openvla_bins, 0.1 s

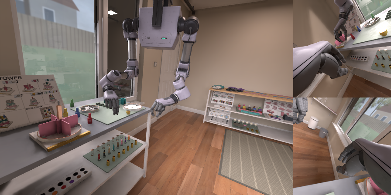R -185 88 803, 9 100 0, 43 -4 -90, 17, tips 15 31 124, 22 62 125, 5 62 125, -11 40 66, -27 37 59. L 54 106 848, -43 90 9, 85 37 37, 16, tips 15 -31 125, 22 -62 125, 5 -62 125, -11 -40 66, -27 -38 60. Base. Camera 390, 8 -97 -24

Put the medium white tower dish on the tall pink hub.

139 129 137 126 114 124 42 128 128 128 128 128 128 128 128 128 128 128 128 128 128 128 127 128 130 128 128 128 41 128 128 128 128 128 128 128 128 128 128 128 128 128 128 128 128 128 128
